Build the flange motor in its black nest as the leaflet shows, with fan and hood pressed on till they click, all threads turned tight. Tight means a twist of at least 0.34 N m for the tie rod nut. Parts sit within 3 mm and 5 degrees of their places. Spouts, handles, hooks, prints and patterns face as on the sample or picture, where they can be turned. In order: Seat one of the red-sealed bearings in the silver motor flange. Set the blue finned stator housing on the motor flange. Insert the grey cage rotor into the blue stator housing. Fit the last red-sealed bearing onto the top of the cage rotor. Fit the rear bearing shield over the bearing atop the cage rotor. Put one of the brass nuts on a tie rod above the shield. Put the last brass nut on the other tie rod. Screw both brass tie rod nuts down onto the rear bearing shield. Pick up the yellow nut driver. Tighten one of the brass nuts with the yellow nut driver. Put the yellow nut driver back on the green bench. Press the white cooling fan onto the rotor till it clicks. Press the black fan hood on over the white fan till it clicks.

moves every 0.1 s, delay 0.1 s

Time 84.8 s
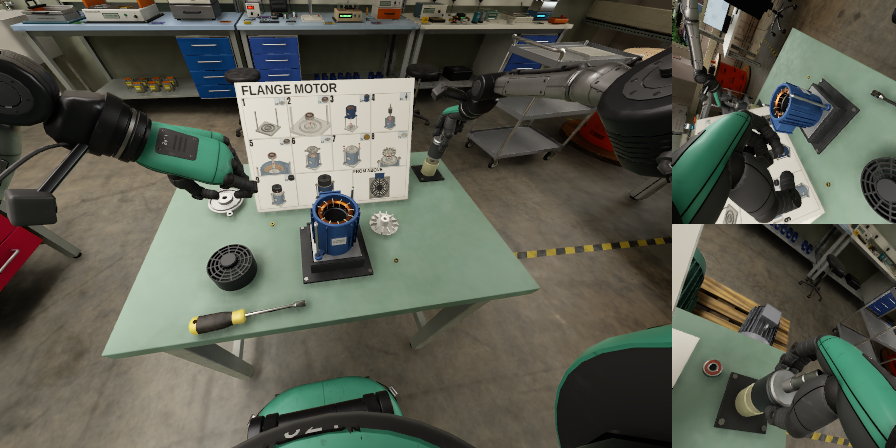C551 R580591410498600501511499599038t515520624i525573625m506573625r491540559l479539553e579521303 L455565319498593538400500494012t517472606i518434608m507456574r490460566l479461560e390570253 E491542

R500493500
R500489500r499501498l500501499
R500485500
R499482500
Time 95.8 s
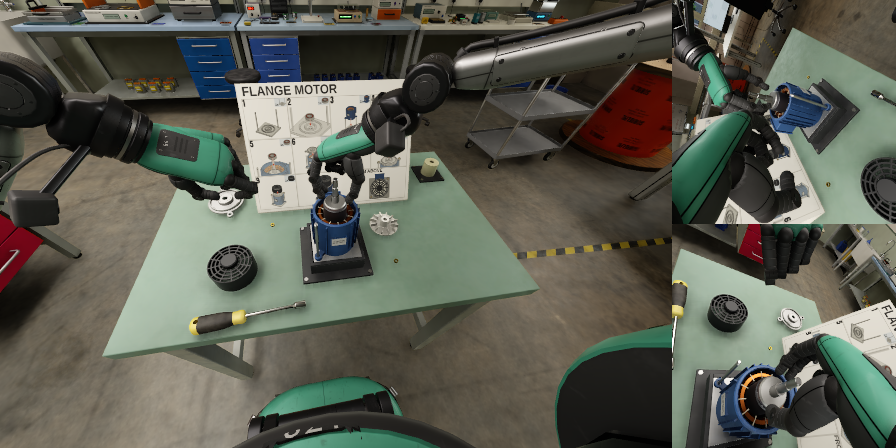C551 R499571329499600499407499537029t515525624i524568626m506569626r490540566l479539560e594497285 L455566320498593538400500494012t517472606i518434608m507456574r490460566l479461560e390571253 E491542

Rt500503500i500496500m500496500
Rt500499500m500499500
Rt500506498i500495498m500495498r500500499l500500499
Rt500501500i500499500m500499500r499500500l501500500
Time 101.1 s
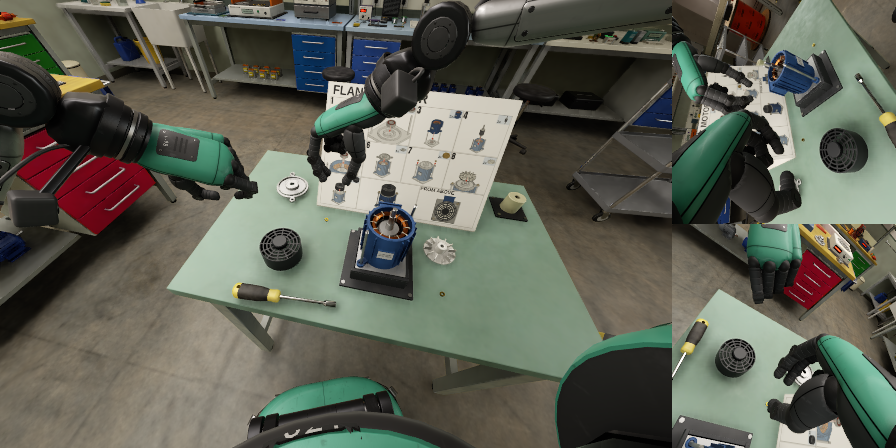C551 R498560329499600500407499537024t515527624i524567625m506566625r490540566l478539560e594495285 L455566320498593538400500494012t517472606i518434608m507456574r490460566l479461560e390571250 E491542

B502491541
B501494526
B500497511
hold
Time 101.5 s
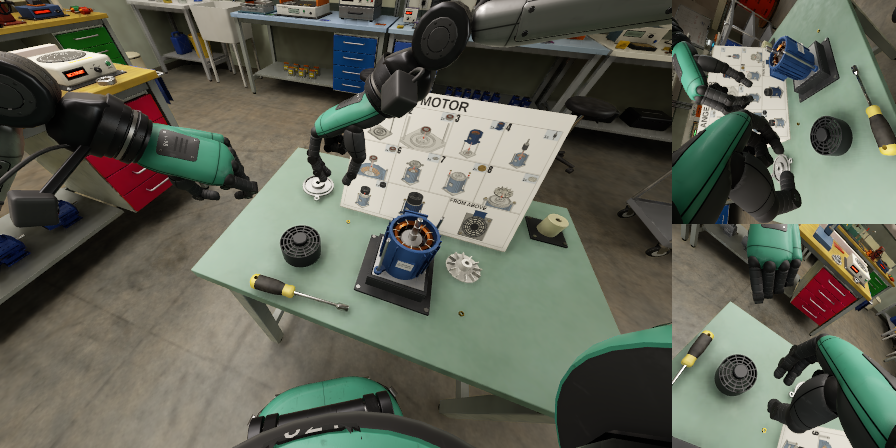C551 R498560329499600500407499537024t515527624i524567625m506566625r490540566l479539560e595495283 L455566320498593538400500494012t517472606i518434608m507456574r490460566l479461560e390571252 E491542

hold
hold
hold
hold
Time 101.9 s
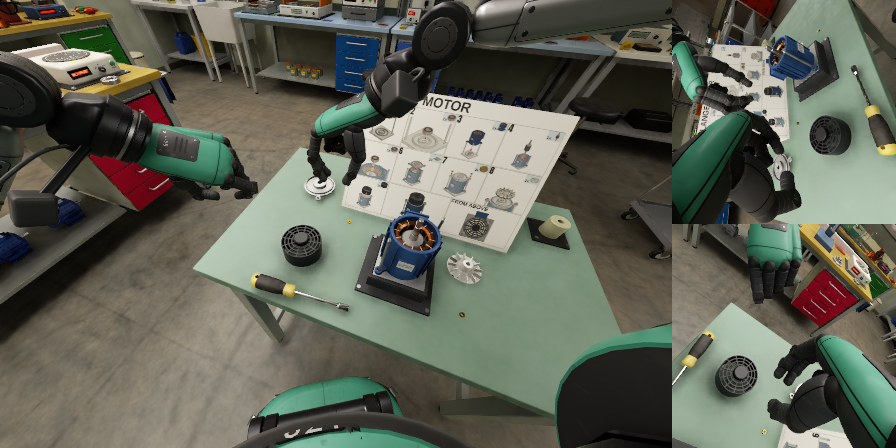C550 R498560329499600500407499537024t515527624i524567625m506566625r490540566l478539560e595495283 L455566320498593538400500494012t517472606i518434608m507456574r490460566l479461560e390571253 E491542

hold
hold
R500502500 L500502500
R500510501e501511503 L500510501e496506500
R500519501499500500500e502521505 L500519501499500500500e493514501
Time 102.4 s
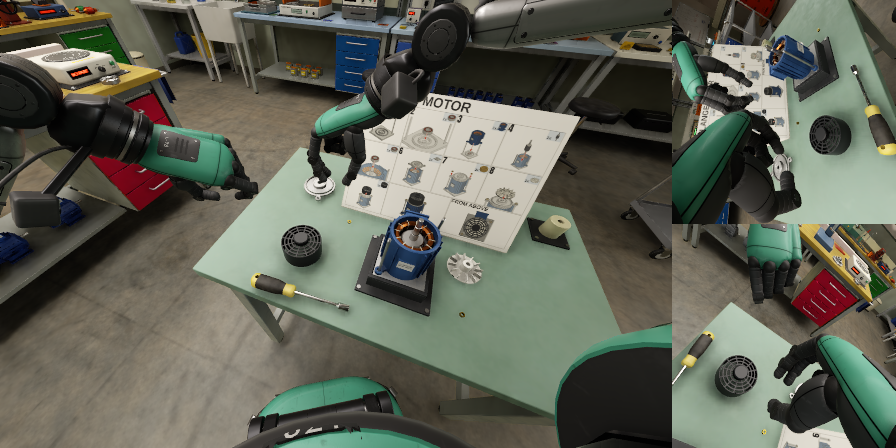C551 R498561329499600500407499537024t515527624i524567625m506566625r490540566l478539560e595496283 L455567320498592538400500494012t517472606i518434608m507456574r490460566l479461560e389570252 E491542

R500527501e502527506 L500527501e492520502
R499526502e502526506 L500526502e493522501
R500524500e502524505 L500524500e494521502
R500520499e502522504 L500520499e494520503
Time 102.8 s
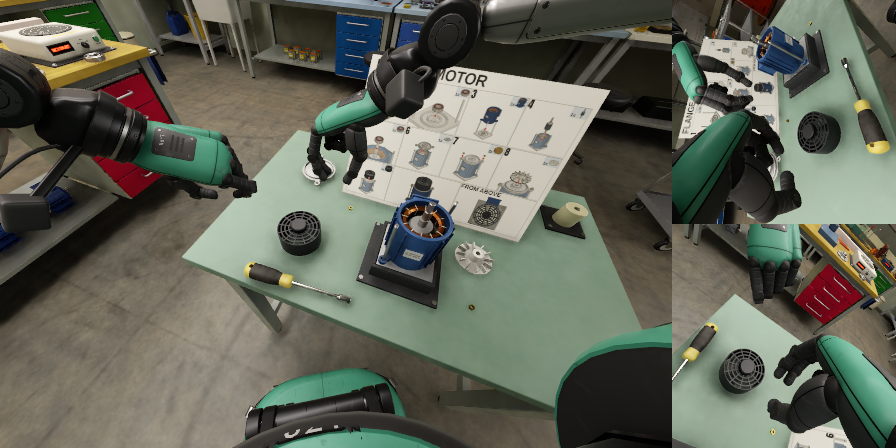C553 R499561324499600499407499537024t515527624i524567625m506566625r490540566l478539560e597495280 L456567315498593537400500494012t517472606i518434608m507456574r490460566l479461560e387568248 E491542

R500518498e503522503 L500517498e494520505
R500515499e503522502 L500514499e494519507
R500508499501500500500e504519500 L500509499501500500500e495515509
R500501499 L500501499e496506505
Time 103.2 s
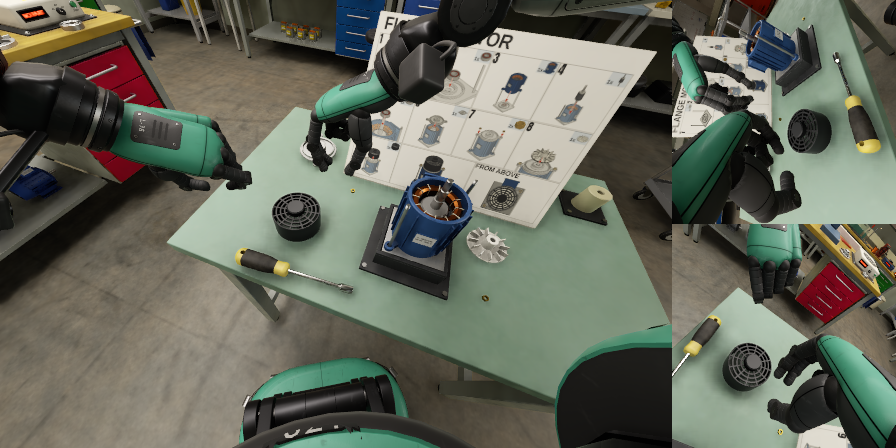C556 R500556319499600499407499537024t515527624i524567625m506566625r490540566l479539560e599493276 L457562310498593537400500494012t517472606i518434608m507456574r490460566l479461560e386564246 E491542

R500497499
hold
hold
hold
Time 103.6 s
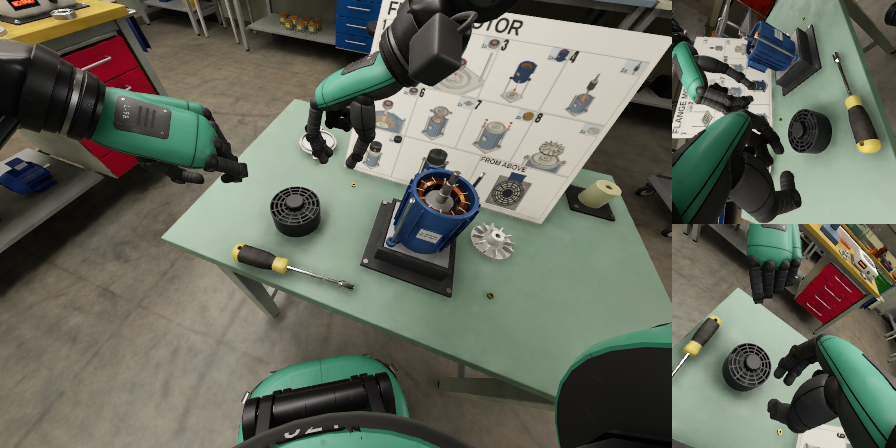C556 R500555319498600500407499537024t515527624i524567625m506566625r490540566l479539560e599493276 L457561309498592538400500494012t517472606i518434608m507456574r490460566l479461560e385564246 E491542

E495498
E474489
E444477
E419466
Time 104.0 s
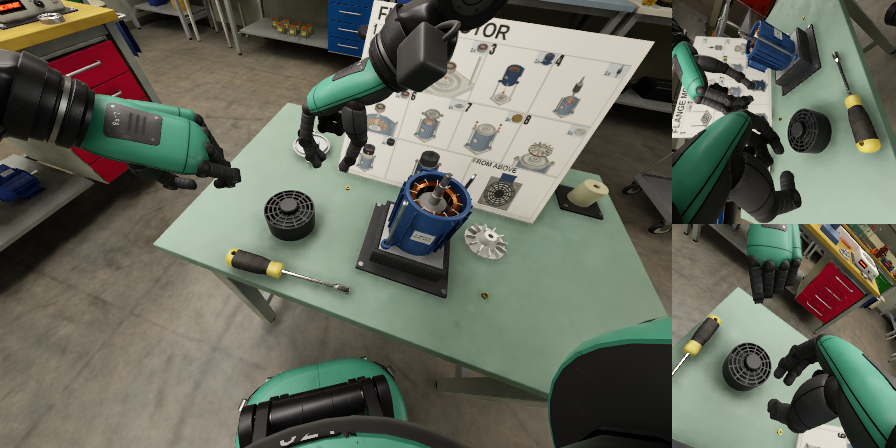C555 R496555318498600500406499533024t515527624i524567625m506566625r490540566l479539560e597493280 L453561307496592538401500489012t517472606i518434608m507456574r490460566l479461560e385564240 E488541

E414463
E431471
hold
hold
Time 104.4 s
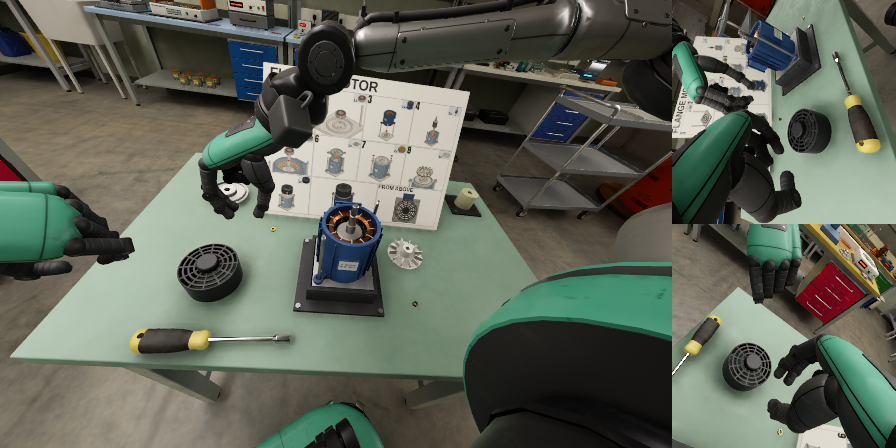C545 R467559311499600499400499500024t515527624i524567625m506566625r490540566l478539560e574497309 L430565286484592534410500457012t517472606i518434608m507456574r490460566l479461560e388568200 E468533

hold
hold
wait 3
Rt500499501i500502501
Rt500491502i499512503m499492494
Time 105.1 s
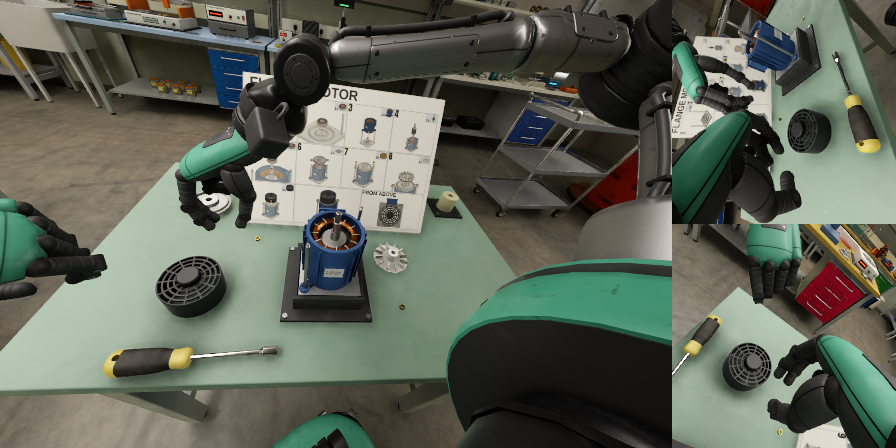C544 R465559310499600499400499498024t515527624i524567625m506566625r490540566l479539560e573497310 L429565284483592534411500455012t517472606i518434608m507456574r490460566l479461560e388568198 E467532

Rt500477502i497525502m499479476
Rt500467499i496532499m500478460
Rt500470497i493527496m501487459
Ri494515496m501497477
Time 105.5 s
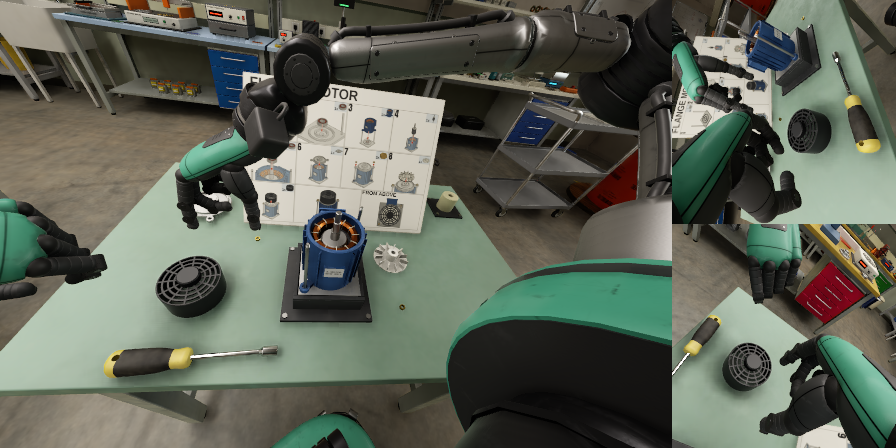C544 R465559310499600499400499498060t515496625i520600626m506543586r490540566l478539560e573497310 L429565284483593534411500455012t517472606i518434608m507456574r490460566l479461560e388568198 E467532

Rm500499491
Rt500497499m500500495
hold
R503496499500501500500t500509501i499494501
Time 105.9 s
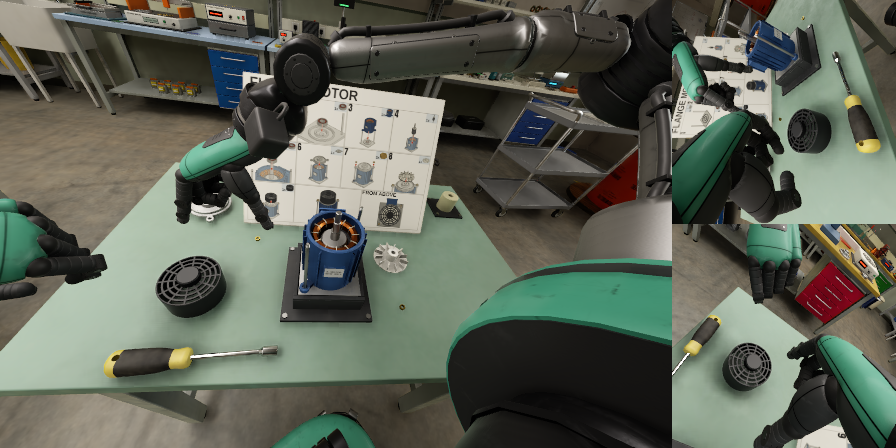C544 R465559310499600499400499498071t515488623i516605624m506543575r490540566l479539560e573497310 L429565284483593534411500455012t517472606i518434608m507456574r490460566l479461560e388568198 E467532

R507489498499504500500t500515501i499489501
R513478496499508500500t500515499i500489501
R520467495498512499500t500512494i500488495
R527462495498515499500t500511487i500487488
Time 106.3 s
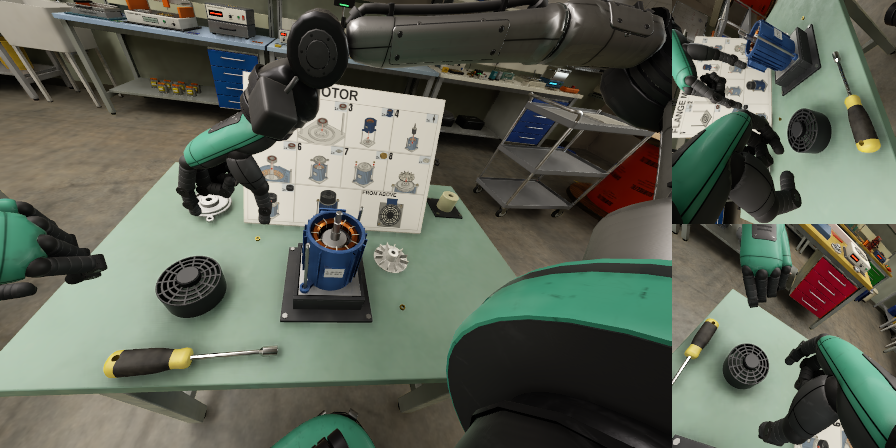C544 R470551309499600498400499508047t515505623i515591625m506543574r490540566l478539560e579496306 L429565284483593534411500455012t517472606i518434608m507456574r490460566l479461560e388568198 E467532

R532463495497516499500t501511485i501487483
R538470498497516500500t501509488i501489487
R543479501497516500500i501497494
R549487504498515500500t500504497i500497498
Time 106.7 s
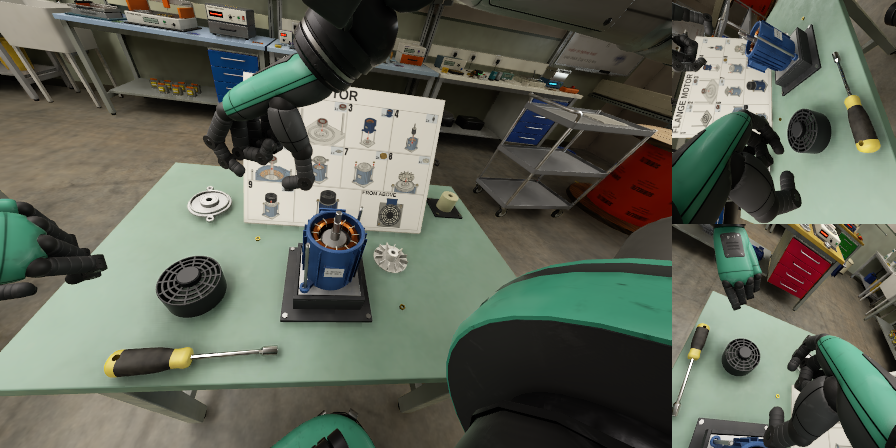C544 R485538308497600494405499532028t516517607i516576608m506543574r490540566l478539560e594502299 L429565284483593534411500455012t517472606i518434608m507456574r490460566l479461560e388568198 E467532

R553494505498514500500t500502499
R555500506498514500500i500498500
R556502507498514500500
R556502509498513499500
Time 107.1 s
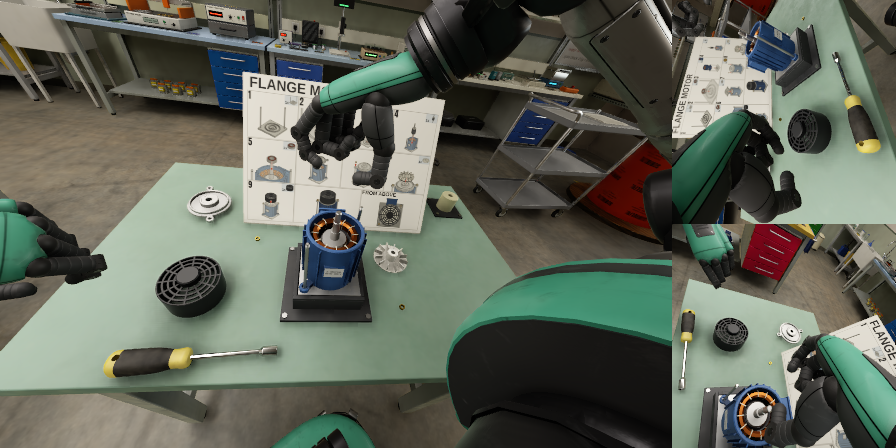C544 R505537310494600493413498549025t516519606i516575608m506543574r490540566l478539560e605523296 L429565284483592534411500455012t517472606i518434608m507456574r490460566l479461560e388568198 E467532

R555503511498513499500e499566492
R553506512498512499500
R552508515498512499500
R551510518498511500500e499536479
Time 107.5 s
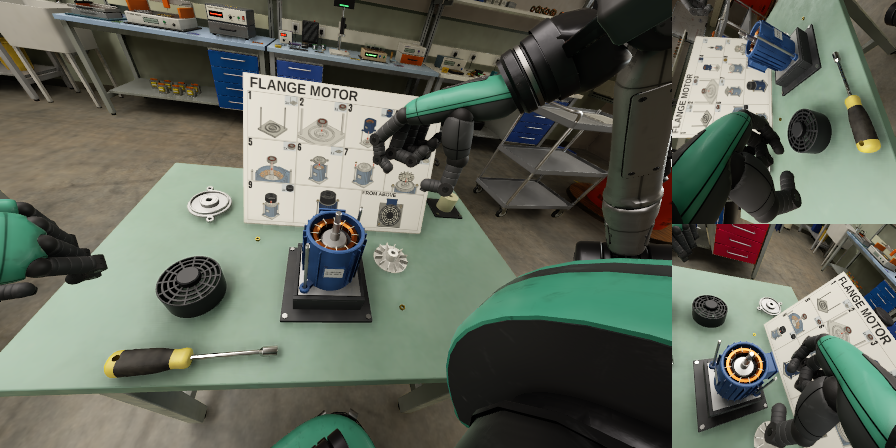C544 R528539314490599491423498564025t516519606i516575608m506543574r490540566l478539560e605553293 L429565284483592534411500455012t517472606i518434608m507456574r490460566l479461560e388568198 E467532

R549513521498509500500e506524472
R547515523498508499500e511514468
R546517526499508500500e512507467
R544519529499508500500e514502466
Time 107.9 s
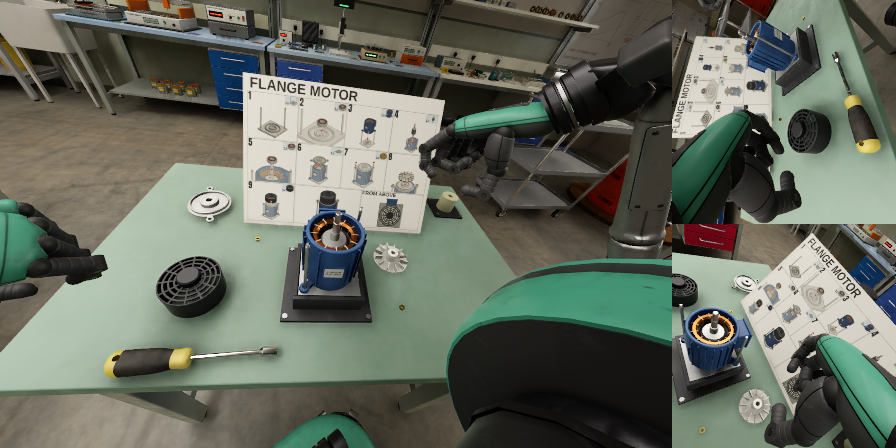C544 R550545325487599489434499575025t516519606i516575608m506543574r490540566l478539560e607567279 L429565285483592534411500455012t517472606i518434608m507456574r490460566l479461560e388568198 E467532

R543521531499507500500e513497470
R542522533500506500500e509497478
R542523533500505500500e504501487
R540523534500506500500
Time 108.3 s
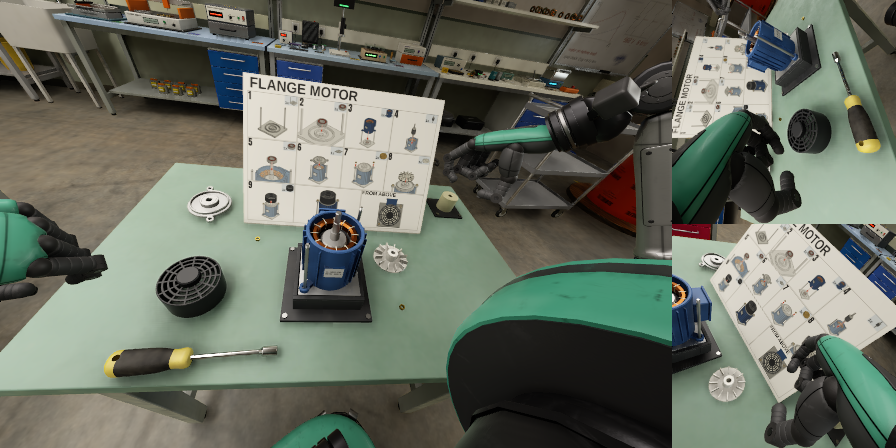C544 R568554338485598489441500581025t516519606i516575608m506543574r490540566l478539560e610566269 L429565284483593534411500455012t517472606i518434608m507456574r490460566l479461560e388568198 E467532

R538522534500506501500
R533522536499505501500
R527522538500504500500
R518522541500504500500
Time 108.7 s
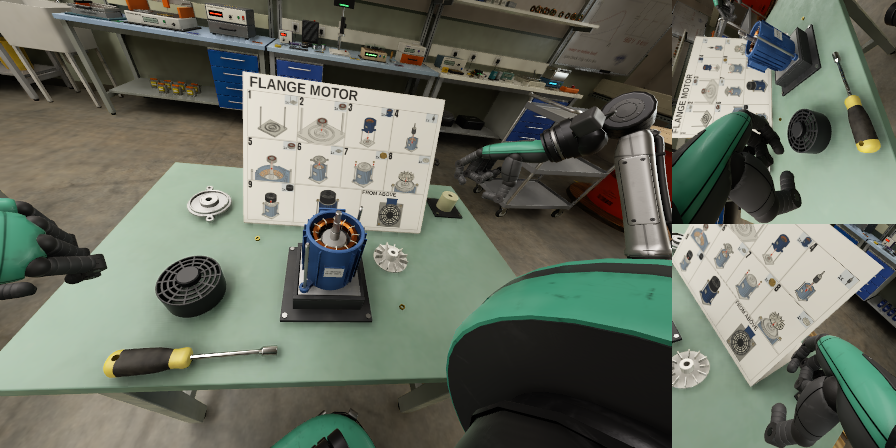C544 R582563352482598489447500585025t516519606i516575608m506543574r490540566l478539560e610565271 L429565284483592534411500455012t517472606i518434608m507456574r490460566l479461560e388568198 E467532

R510522544500504500500
R503521547501503500500 L500500500
R496521550501502499500
R491521550501502499500
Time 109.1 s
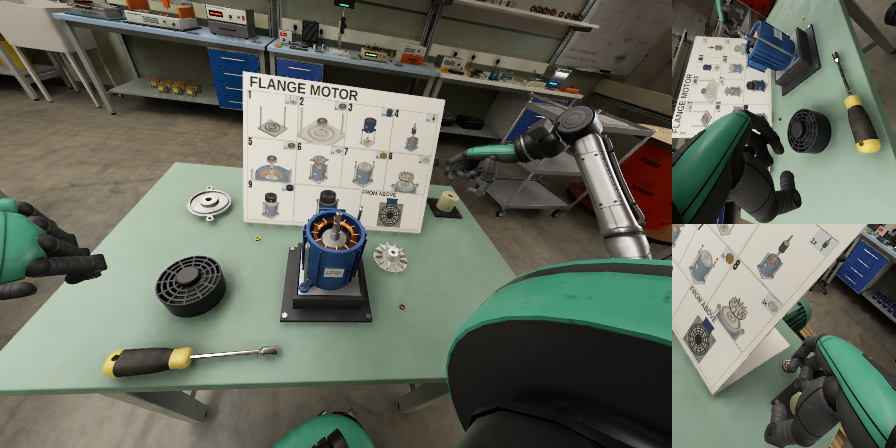C544 R584571369481597489450500587025t516519606i516575608m506543574r490540566l478539560e610561278 L429565284483592534411500455012t517472606i518434608m507456574r490460566l479461560e388568198 E467532

R488522547501502500500
R489522538501502500500
R491522528
R492523519502501500500
